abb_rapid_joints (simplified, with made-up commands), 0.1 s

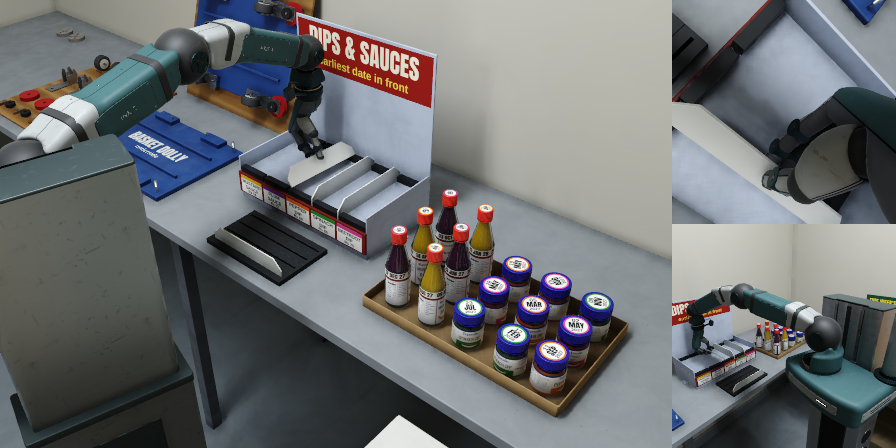R joints 68 70 44 66 -83, 270 -620 120, -58 -15 -80, 77 20 -60, 0, tips 15 40 124, 24 53 126, 7 54 125. Torso joints 742. Base. Camera -999 79 963, 70 -41 -58, -52 -85 -3
MoveAbsJ [68.5,70.3,43.6,65.8,-82.9], v10, fine, tool0;
g_MoveTo 0.0;
Set_thumb [15.0,39.9,124.3];
Set_index [24.4,53.0,125.8];
Set_middle [6.6,54.4,125.2];
Set_torso [741.8];
Set_base [0.0,0.0,0.0];

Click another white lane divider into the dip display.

MoveAbsJ [68.2,69.9,43.6,66.4,-82.9], v30, fine, tool0;
Set_thumb [16.0,50.9,120.4];
Set_index [22.6,47.2,123.3];
Set_middle [5.5,49.8,122.5];
Set_base [-0.1,0.0,0.0];
